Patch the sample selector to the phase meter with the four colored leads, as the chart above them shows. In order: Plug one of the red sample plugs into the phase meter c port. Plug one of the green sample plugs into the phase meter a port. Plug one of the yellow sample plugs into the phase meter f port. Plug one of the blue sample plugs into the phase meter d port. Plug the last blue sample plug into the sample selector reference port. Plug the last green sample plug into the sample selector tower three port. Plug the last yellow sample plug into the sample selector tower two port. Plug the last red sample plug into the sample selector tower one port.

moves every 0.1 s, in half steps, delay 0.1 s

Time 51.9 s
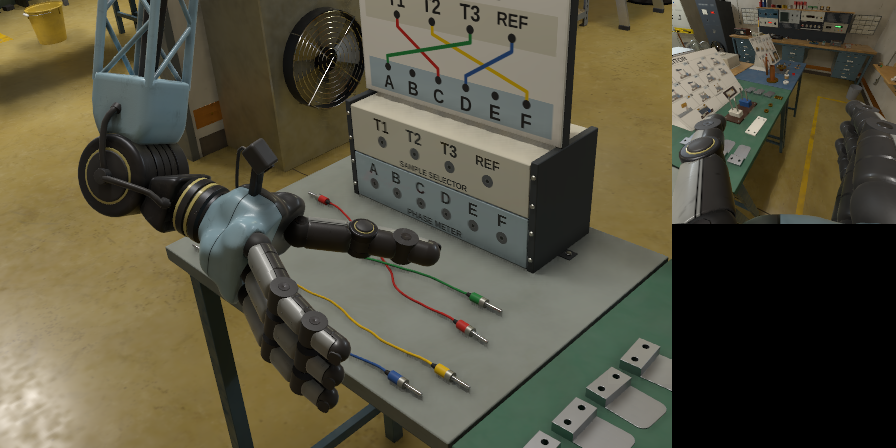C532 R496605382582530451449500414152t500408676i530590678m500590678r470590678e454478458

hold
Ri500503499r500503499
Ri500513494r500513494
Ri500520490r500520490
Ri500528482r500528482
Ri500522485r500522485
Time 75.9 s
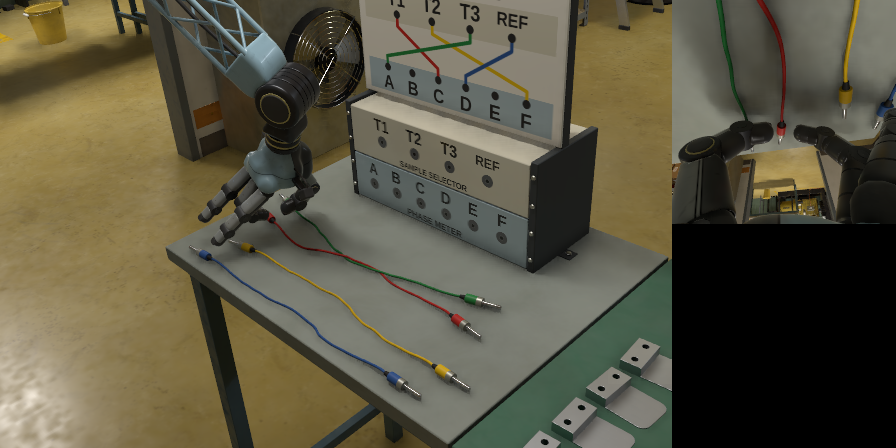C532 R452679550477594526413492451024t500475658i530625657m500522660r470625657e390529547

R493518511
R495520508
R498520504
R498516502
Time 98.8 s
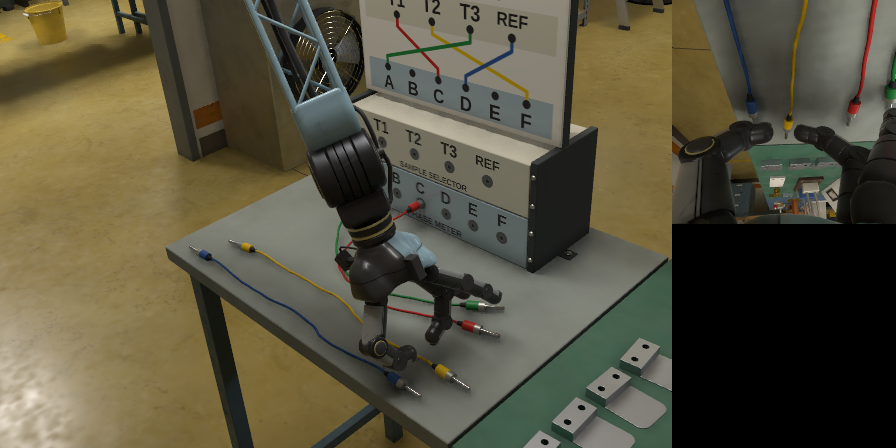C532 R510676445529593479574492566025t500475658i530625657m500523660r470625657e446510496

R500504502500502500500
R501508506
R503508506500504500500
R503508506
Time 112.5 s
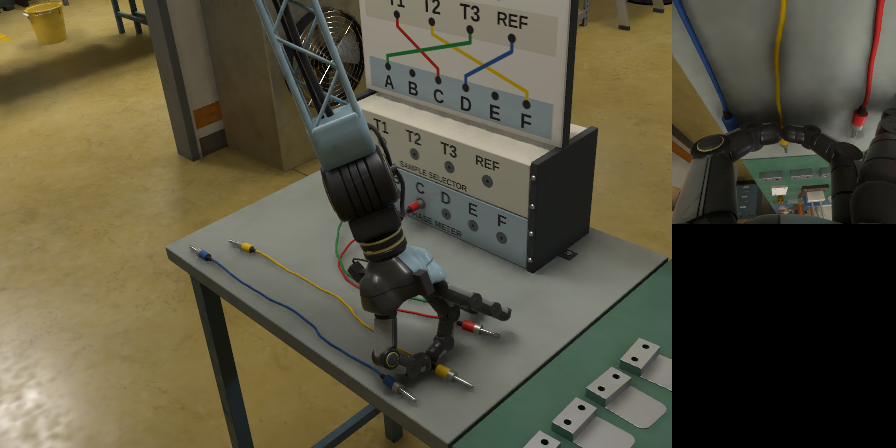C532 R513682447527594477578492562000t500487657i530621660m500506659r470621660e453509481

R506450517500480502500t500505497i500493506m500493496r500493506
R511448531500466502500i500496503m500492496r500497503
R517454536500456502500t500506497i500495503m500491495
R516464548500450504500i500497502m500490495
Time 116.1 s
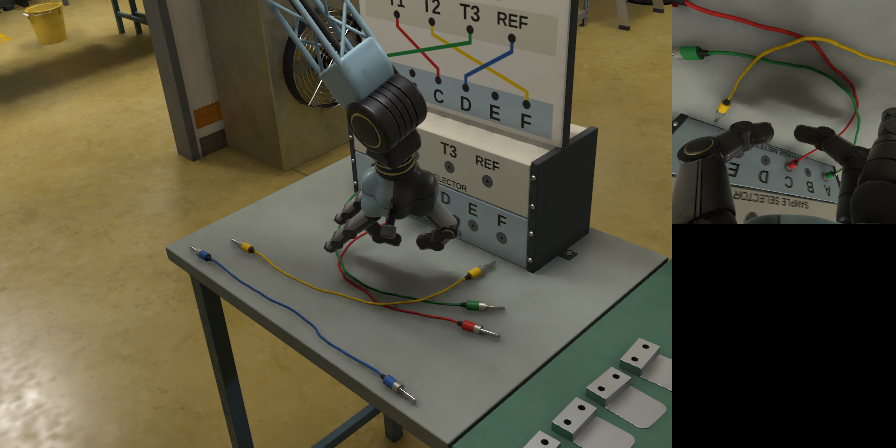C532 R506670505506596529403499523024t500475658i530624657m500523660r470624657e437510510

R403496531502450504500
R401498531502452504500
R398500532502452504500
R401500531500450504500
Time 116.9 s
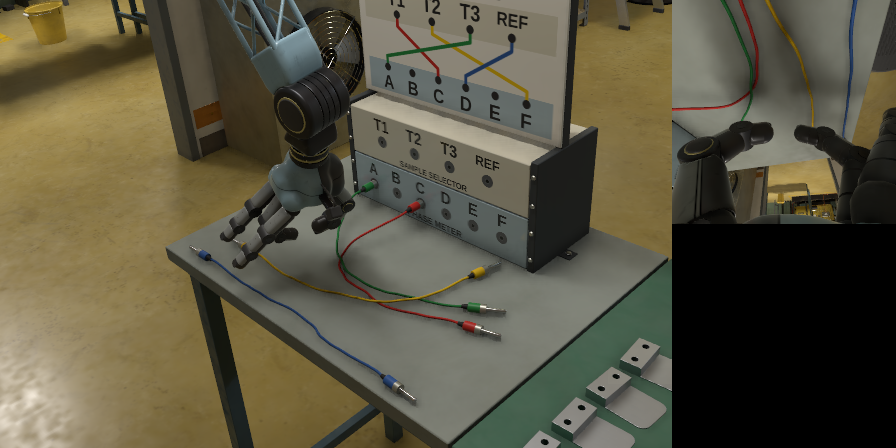C532 R463670518480595525413495451025t500475658i530624657m500523660r470625657e423504525

R417520528500456504500
R431526524498462504500
R450532517498474502500e467528529
R467532513500484502500e482530520
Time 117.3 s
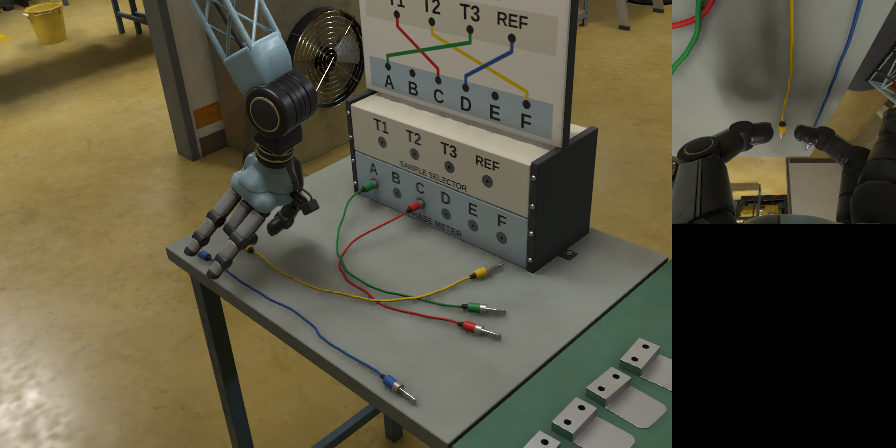C532 R446675523472594517433493427025t500475658i530624657m500523660r470625657e415508533

R483524506
R496512504500498500500
hold
hold
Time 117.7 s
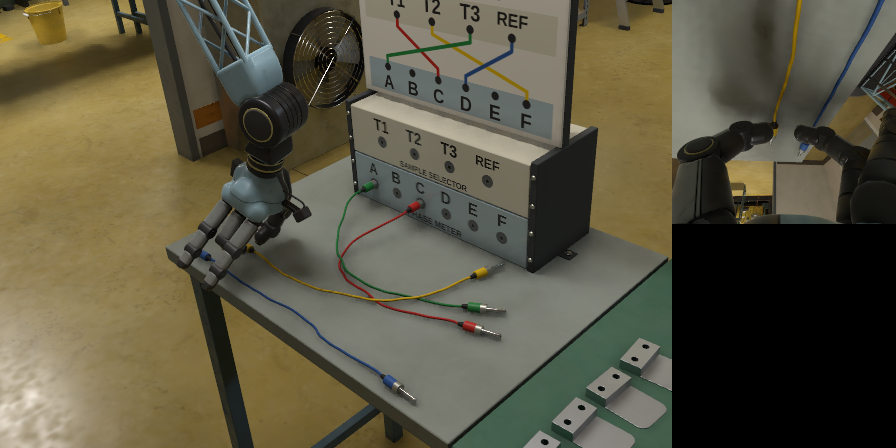C532 R443679525470594515436492423025t500475658i530624657m500523660r470625657e414511534

hold
hold
hold
R499502506500502500500
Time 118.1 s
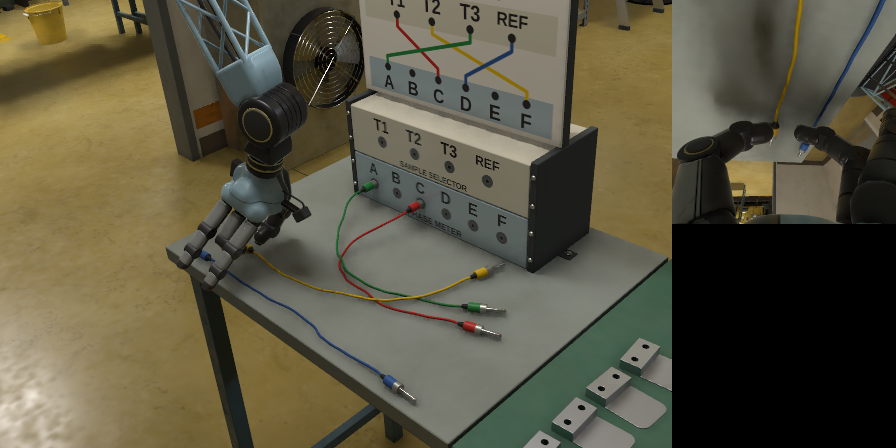C532 R443679525470594515436492423025t500475658i530624657m500523660r470625657e414511534

R499506512500506500500
R499510514500510500500
R501512514500512500500
R499516512500510500500
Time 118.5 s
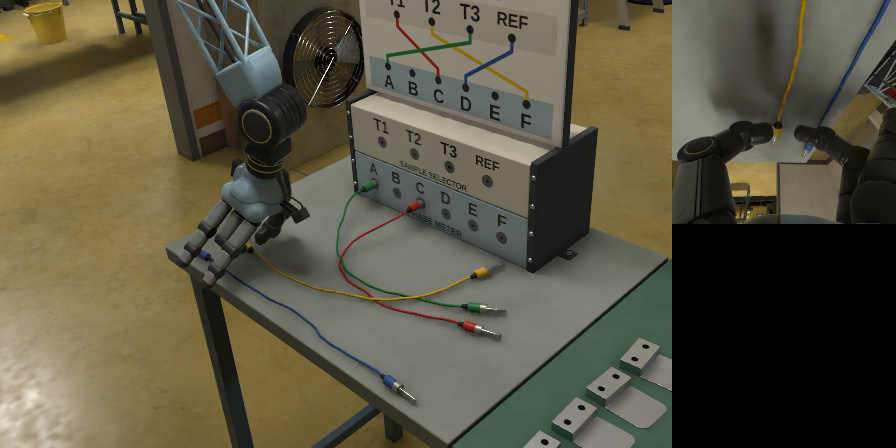C532 R443681527471594517432492427025t500475658i530624657m500523660r470625657e414512534

R499518508500510500500
R500518504
R500514502
R500510502502500500500
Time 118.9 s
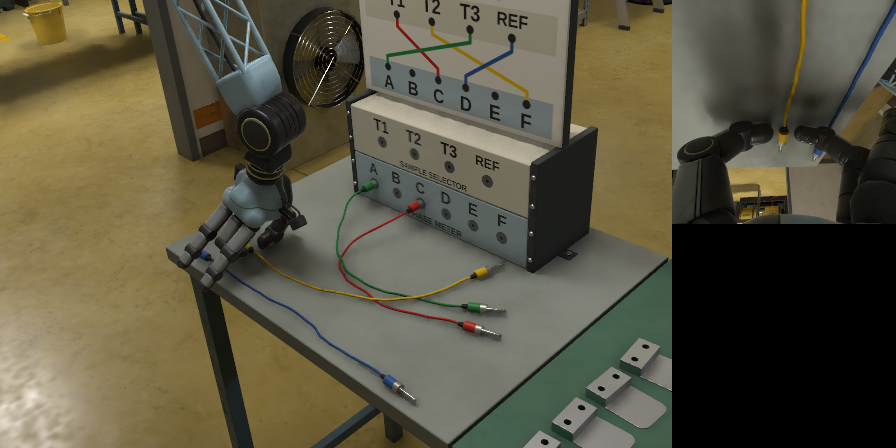C532 R443685529472594518428492431025t500475657i530624657m500523660r470625657e414515534

R498508500t500500501
hold
hold
Rt500499503
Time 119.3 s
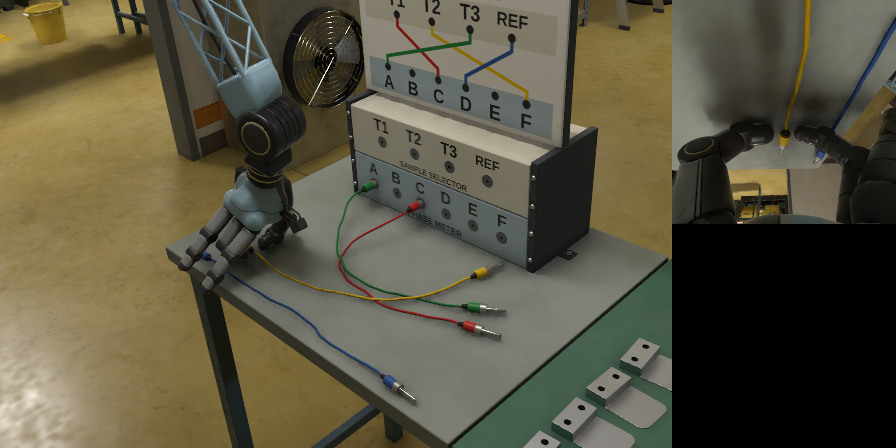C532 R443685529473594519428493431023t500476656i530624657m500523660r470625657e415515533

hold
Rt500500502m500499500
R496506500t500503501m500496500
R496506502
Rt500503501m500496500
Rt500502501m500496500
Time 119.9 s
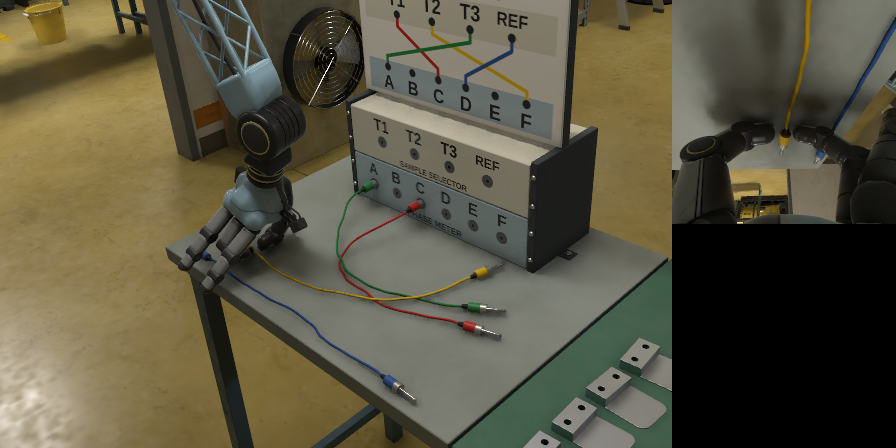C532 R443685529473594519428493431018t500478656i530624657m500520660r470625657e415515533

Rt500502502m500496501
Rm500496500
Rt500502501m500495500
Rt500503501m500495500
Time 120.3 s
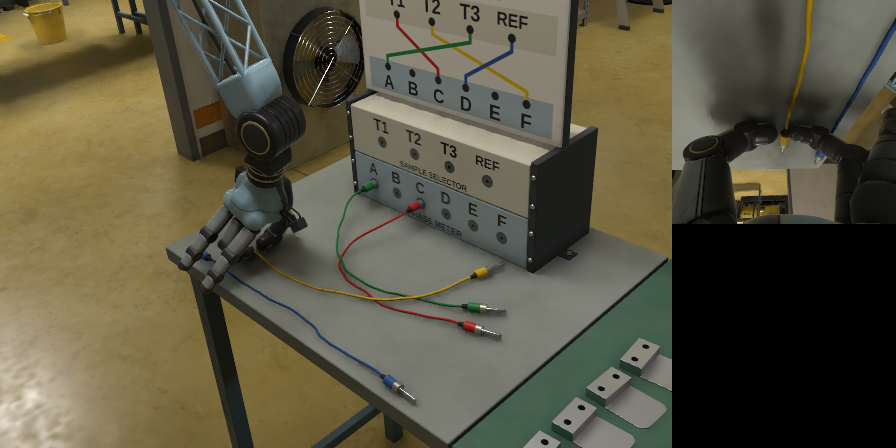C532 R443685530473594519428493431012t500480657i530624657m500515660r470625657e415515533

Rt500503501m500495500
Rt500503501m500495500
Rt500500501m500497498r500499501
Rt500504498i500495504m500491494r500495504
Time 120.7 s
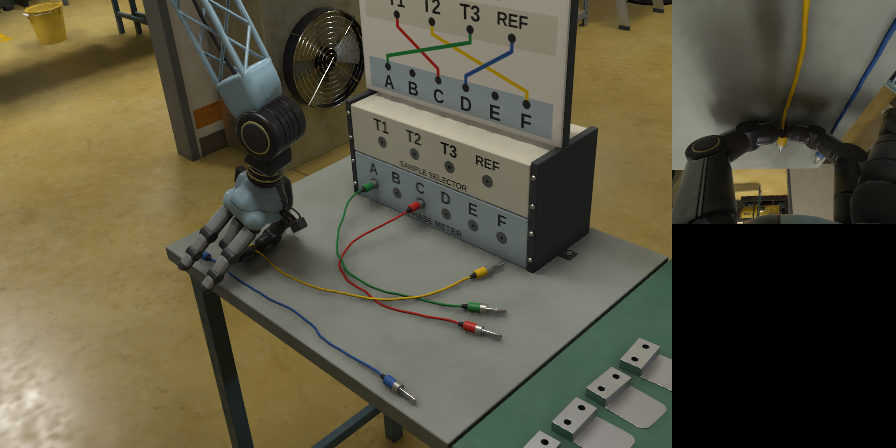C532 R443685530473594519428493431007t500482657i530624657m500512661r470625657e415515533

Rt500507495i500493506m500485490r500493506
Rt500509496i500493506m500484490r500493506
R496494500t500509497i500492506m500486493r500492506
R498480498i500492506r500492506
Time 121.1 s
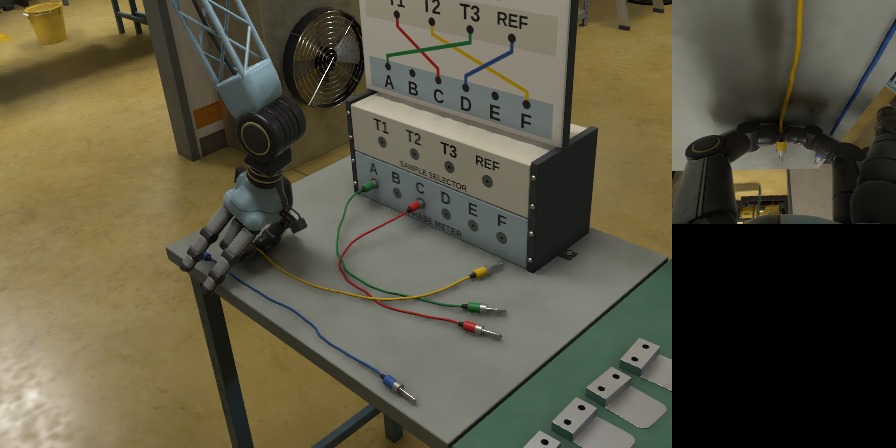C532 R443685529472594519428493431001t500484656i530618663m500508657r470618663e414515533

R502458498t500508497i500492506m500488494r500492506
R508440497t500505498i500492505m500492496r500492505
R517422494500508500500t500504498i500492505m500493497r500492505
R529410489498518500500t500505498i500492505m500492496r500493504
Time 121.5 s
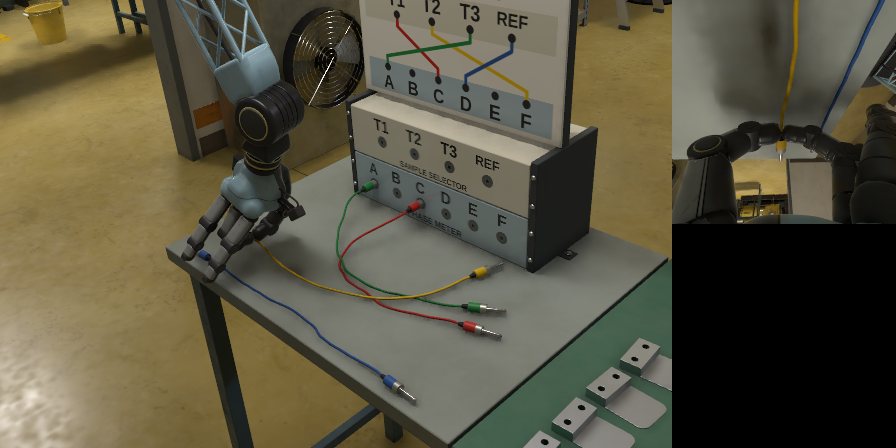C532 R443675529472594519428493431001t500484657i530608670m500508659r470608670e414504534

R546406480498528500500i500492504m500492496r500492504
R559410475500534500500t500506497m500490495
R573422469500540498500t500508496m500489494r500494503
R582436466500544498500t500509496i500496502m500487493r500495502
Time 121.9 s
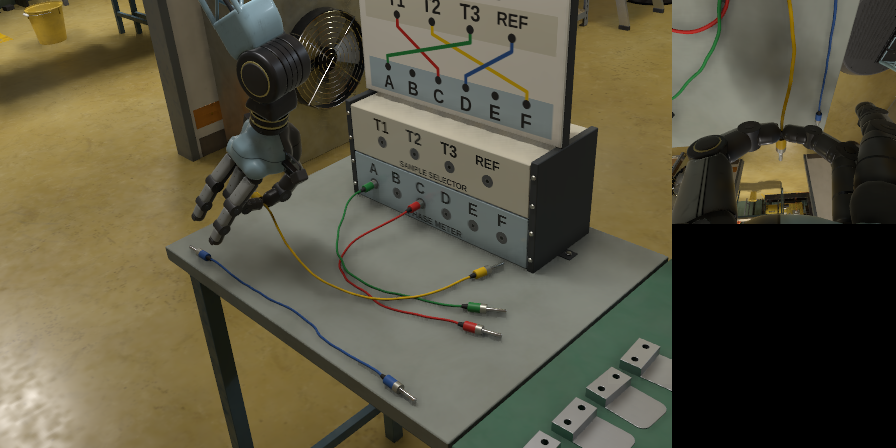C532 R454655525479595524414494449001t500484657i530599674m500508659r470600674e416488529

R588454462498546498500t500510495i500496502m500486492r500495502
R592470461498548498500t500511494m500484490
R594486459498548498500
R594496459498548498500
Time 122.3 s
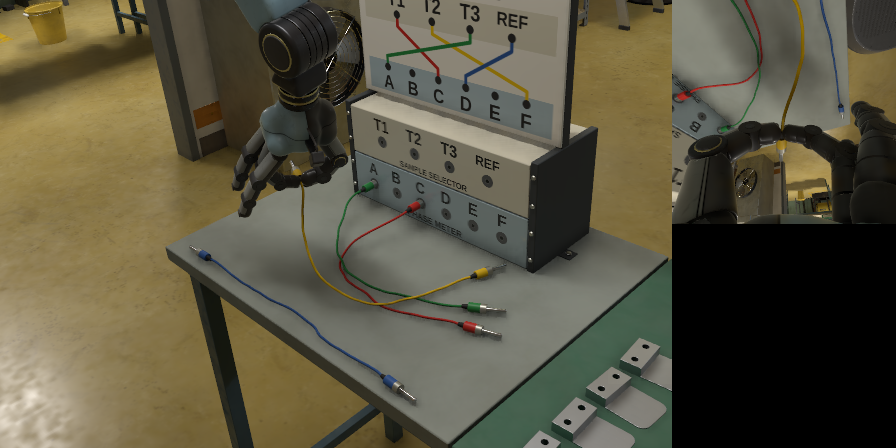C532 R474647517490595529402495483000t500485658i530595676m500508659r470595676e423484521

R594506459498548498500
R594516459498548496500
R594526459498546496500e532544477
R594534459498548496500
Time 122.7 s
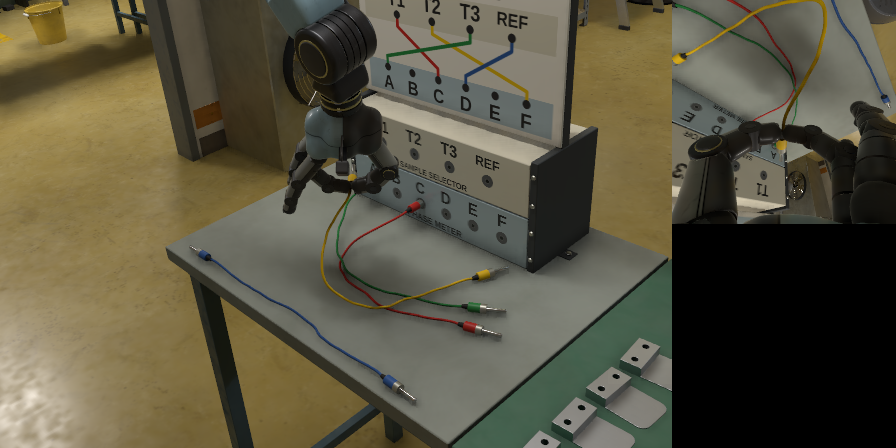C532 R495649508502596529402496519000t500485658i530595676m500508659r470595676e430491515

R592544461496548498500
R592550463496546498500
R590556464496544496500
R585560470496544496500
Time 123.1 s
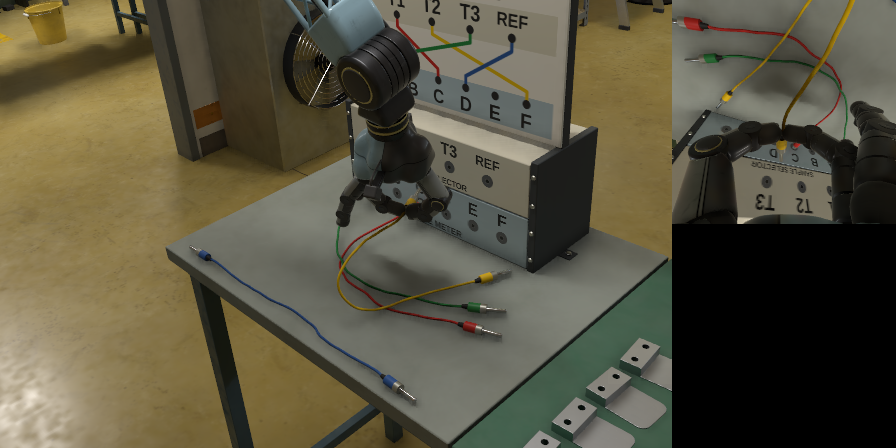C532 R515658499511596524414498551000t500485658i530595676m500508659r470595676e437506509

R576562479498538498500
R565558488498530498500
R551548495498520496500
R536536503
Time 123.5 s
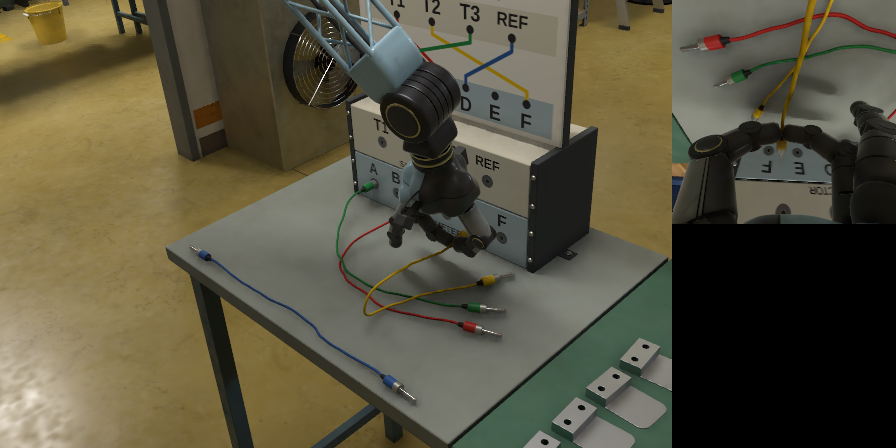C532 R531671495517597518431499572000t500485658i530595676m500508659r470595676e441523504

R522522506
R510510505500500498500
Rt500509495i500499500m500486492
Rt500506497i500498500m500490495r500499501
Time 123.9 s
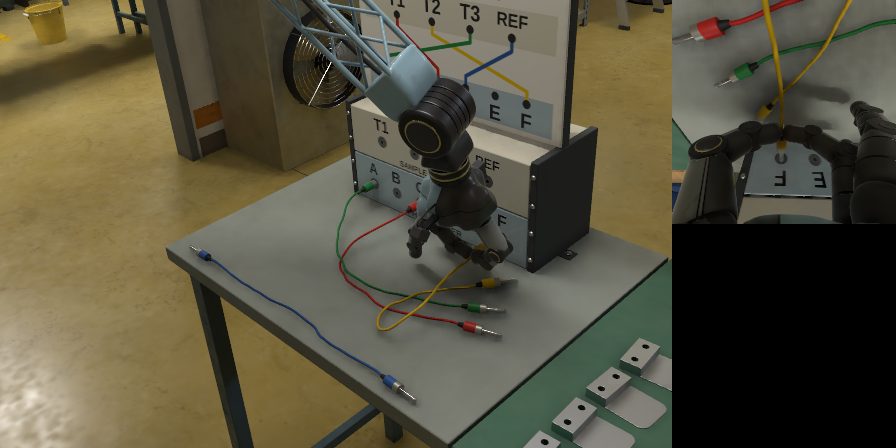C532 R535675496519597517432500573000t500485658i530595676m500508659r470595676e441527503

Rt500505498i500499500m500492497
R500502500m500492496
Ri500501500
R502502502498500502500m500492496
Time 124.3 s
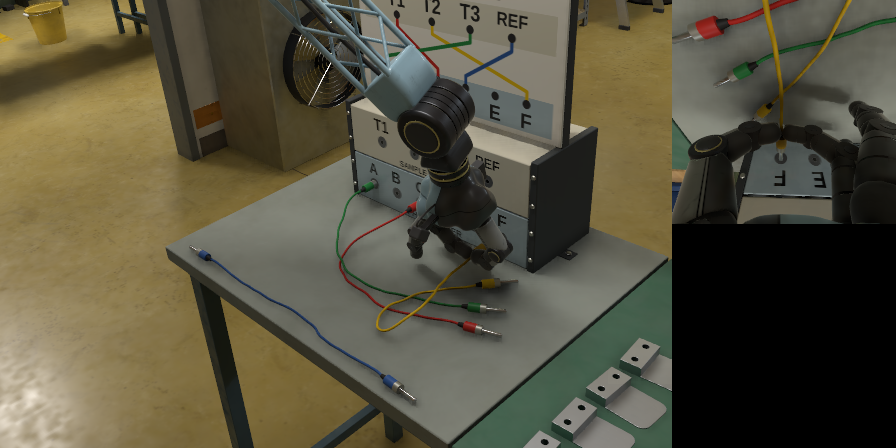C532 R535675496519597518432500573001t500484658i530594676m500508660r470594677e441527503

R506502505495498506500t500505497m500493496r500501499
R509506509493498507500
R513508511m500493497
R511508515498500502500t500504498
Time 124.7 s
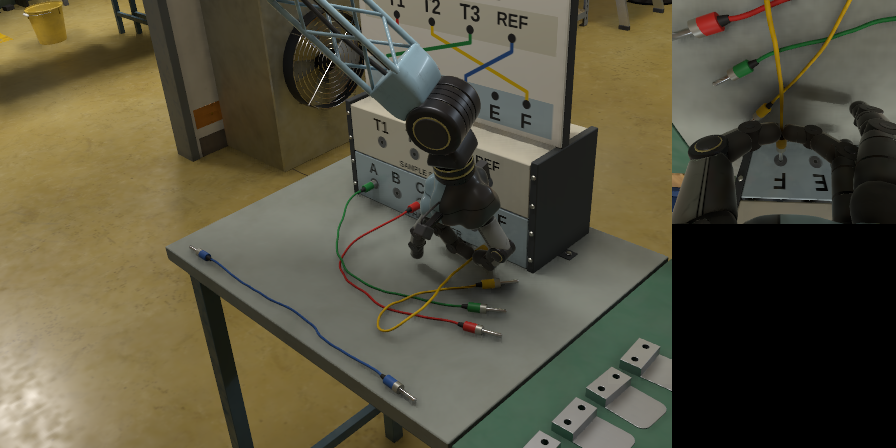C532 R537676497515598514431500573001t500484658i530594676m500508660r470594676e440532503

R511502515
R508498517i500501500
R509498515502498498500i500501499m500494497r500501500
R511498513504496496500t500505497i500501499m500493496
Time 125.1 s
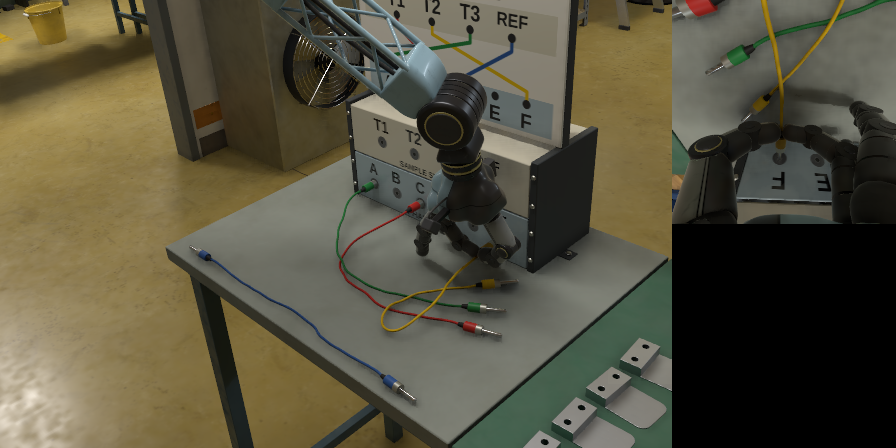C532 R539677500515598514431500573001t500484658i530595676m500508660r470595676e440535502

R517496514505496494500t500506497m500492496
R517498516505496494500m500491495
R516498518507494495500t500507496m500490494r500499500
R522496522507492493500t500508496i500499501m500489494
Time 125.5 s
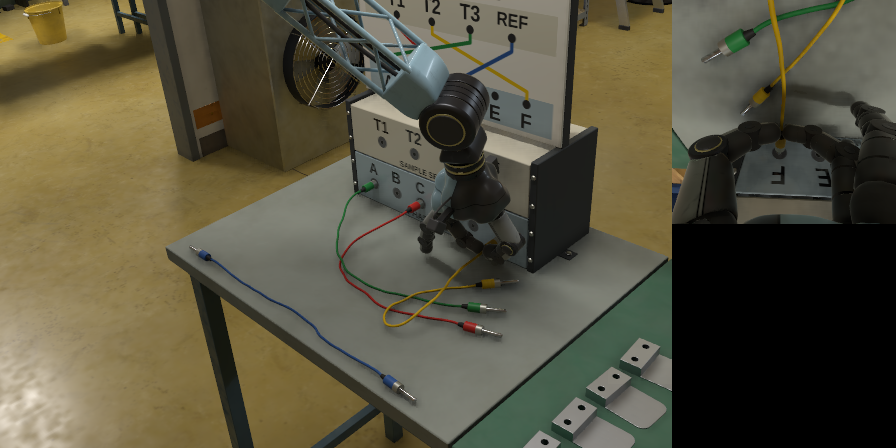C532 R541677502517597517429500571001t500484658i530595676m500508660r470596676e441535500

R526498525507492493500m500488493
R520500520507494495500t500508495
R514496517504496496500t500508496m500487493
hold
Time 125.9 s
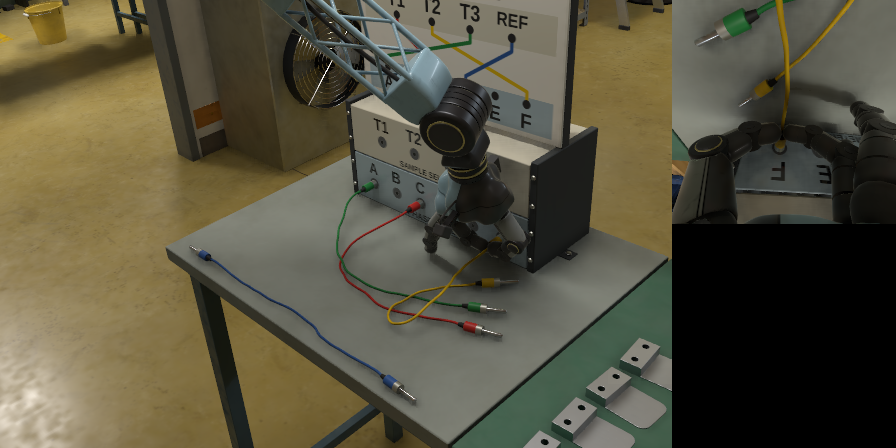C532 R543677503520595522427500568001t500484658i530595676m500509660r470595676e442535498

hold
hold
R511496515
R505496511
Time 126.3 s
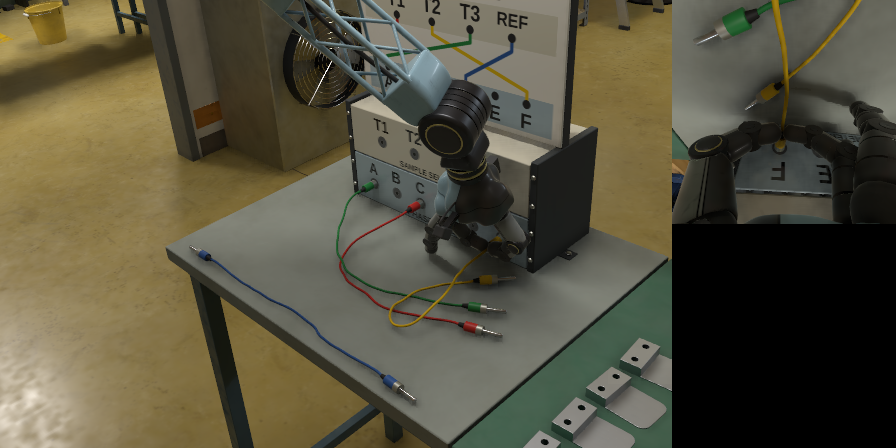C532 R543677503521595522427500568001t500484658i530594676m500509660r470595676e442535498

R499496506
R498496504
R498498504
R498498504
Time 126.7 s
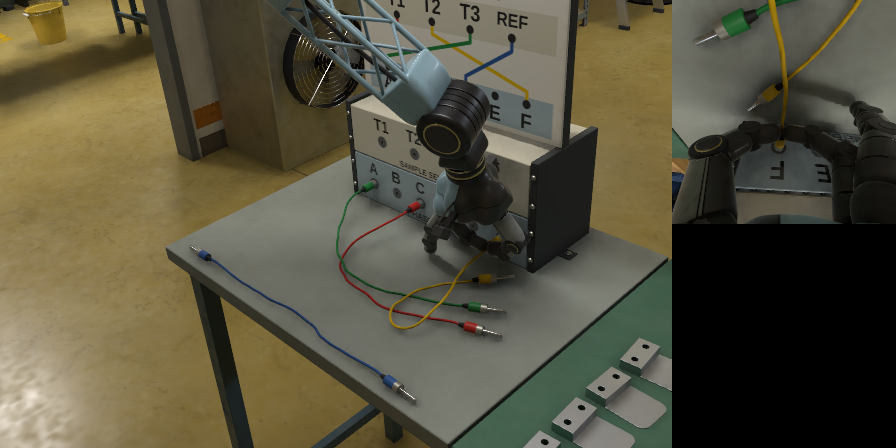C532 R542677503521595522426500568001t500484659i530594676m500508660r470595676e443533499

hold
hold
hold
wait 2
R498498502t500505496i500507497m500493495r500507497
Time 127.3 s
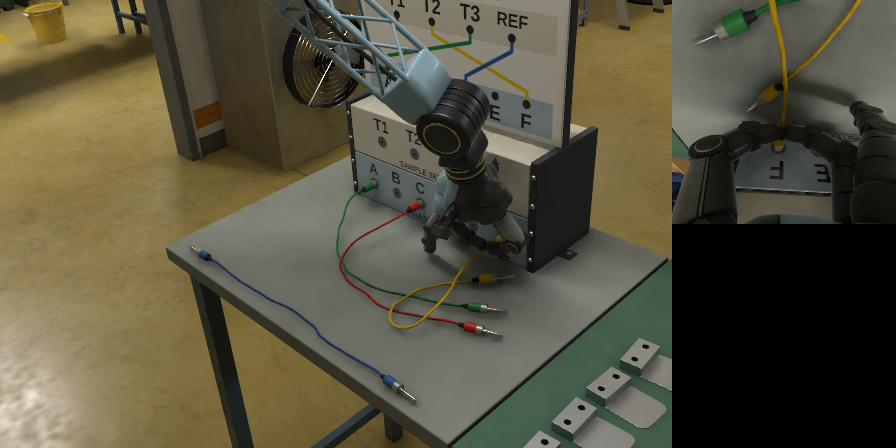C532 R542677503521595522426500568001t500484659i530594676m500508660r470595676e442533499

R496498500t500498499i500517491m500505499r500520489
R494496497t500492501i500521488m500513500r500522487
R487488489500504500500t500491501i500522485m500515501r500522484
R478476478500510500500t500492499i500516488m500512501r500514489
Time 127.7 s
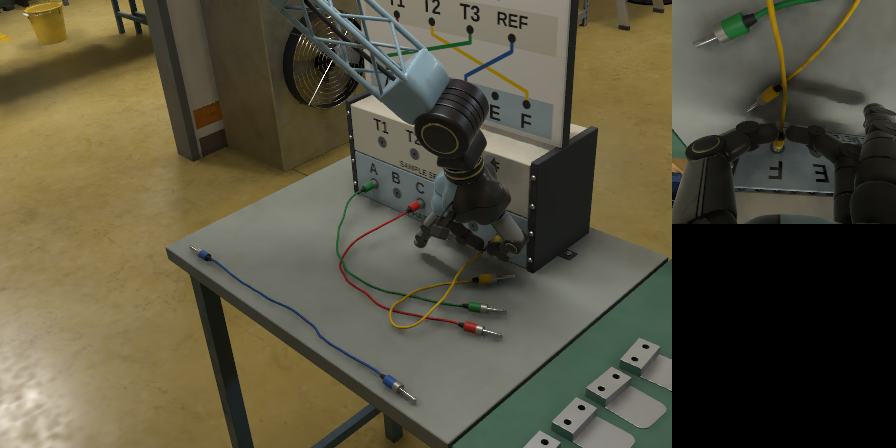C532 R541676503521595522427500568016t500478659i530615665m500518660r470616664e442531500

R467472467502522500500t500496499i500508494m500505501
R460474458502534500500t500499499i500504496m500501500
R454478451502542502500
R451482447502548502500
